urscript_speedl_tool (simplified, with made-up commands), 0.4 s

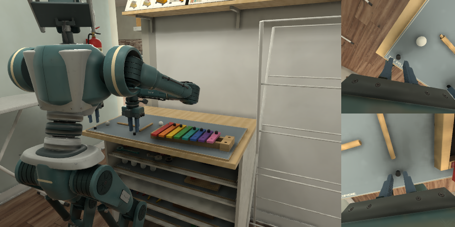R -198 419 1130, 0 100 -1, 87 0 -49, 28. L -433 398 1228, 0 100 0, 100 0 -5, 28. Base. Camera 460, -1 29 96, 100 2 0

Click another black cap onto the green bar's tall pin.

right: speedl(in_tool([0.001, 0.000, 0.034, 0.00, 0.00, 0.02]), a=5)
right: rq_move(238)
left: speedl(in_tool([0.000, 0.000, 0.000, 0.00, 0.00, 0.00]), a=5)
left: rq_move(190)
set_base([0.000, 0.000, 0.000])
